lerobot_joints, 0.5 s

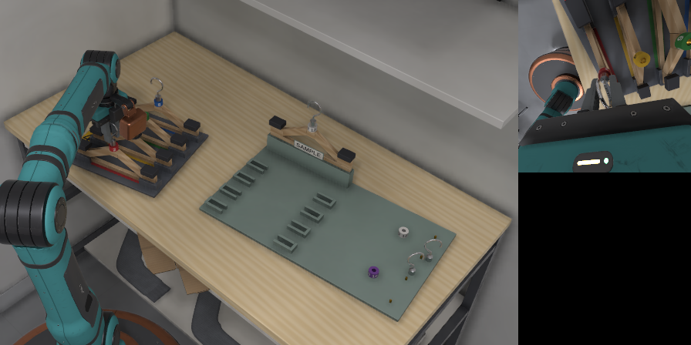R joints -24 -15 115 0 79 125, 466 181 145, 0 0 -100, 98 -18 0, 18. Camera -612 -798 1376, 65 32 -69, 46 -89 3
{"j1.pos": -24.1, "j2.pos": -14.6, "j3.pos": 115.3, "j4.pos": -0.1, "j5.pos": 79.1, "j6.pos": 124.6, "grip.pos": 17}

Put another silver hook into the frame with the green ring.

{"j1.pos": -24.0, "j2.pos": -14.7, "j3.pos": 114.3, "j4.pos": -0.1, "j5.pos": 80.3, "j6.pos": 124.6, "grip.pos": 29}
